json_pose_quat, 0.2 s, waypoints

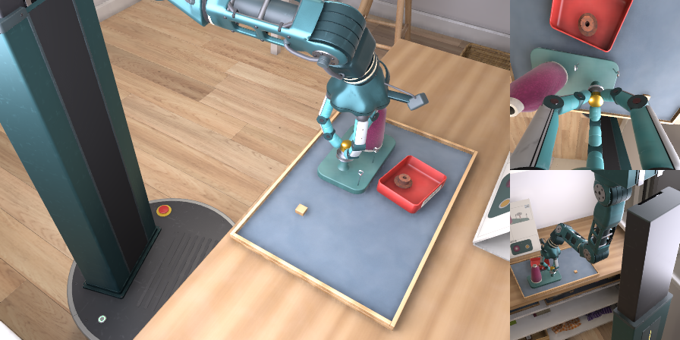R 457 7 846, -1 0 -100, -61 -79 1, 17, tips 0 -16 153, 16 10 152, -13 8 151. Base. Camera 473 -587 1368, -21 67 -72, 96 29 -1
{"arm": {"position": [0.457, 0.007, 0.846], "rotation": [0.000, 0.946, -0.324, -0.007], "gripper": 0.017, "thumb": [0.000, -0.016, 0.153], "index": [0.016, 0.010, 0.152], "middle": [-0.013, 0.008, 0.151]}, "base": [0.000, 0.000, 0.000]}

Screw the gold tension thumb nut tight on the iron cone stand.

{"arm": {"position": [0.459, 0.005, 0.847], "rotation": [-0.004, 0.926, -0.377, 0.001], "gripper": 0.002, "thumb": [0.000, -0.004, 0.147], "index": [0.002, 0.002, 0.145], "middle": [-0.004, 0.001, 0.146]}}
